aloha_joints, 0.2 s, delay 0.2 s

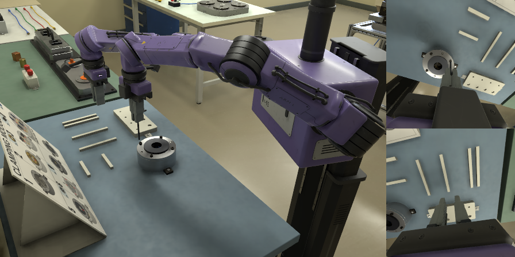R joints 86 39 109 61 -54 -129 -132, 629 -324 123, -1 -1 -100, 32 -95 0, 22. L joints 124 -19 50 52 -3 -94 109, 518 -121 155, 0 0 -100, 49 -87 0, 4. Torso joints 707. Base. Camera 593 786 680, -22 -82 -53, -97 25 2
[2.172, -0.335, 0.866, 0.908, -0.056, -1.636, 1.908, 0.05, 1.502, 0.683, 1.895, 1.060, -0.951, -2.254, -2.310, 0.23, 0.707, 0.000, 0.000, 0.000]

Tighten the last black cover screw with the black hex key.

[2.172, -0.325, 0.863, 0.950, -0.079, -1.582, 2.216, 0.00, 1.502, 0.683, 1.895, 1.059, -0.950, -2.255, -2.309, 0.23, 0.707, 0.000, 0.000, 0.000]
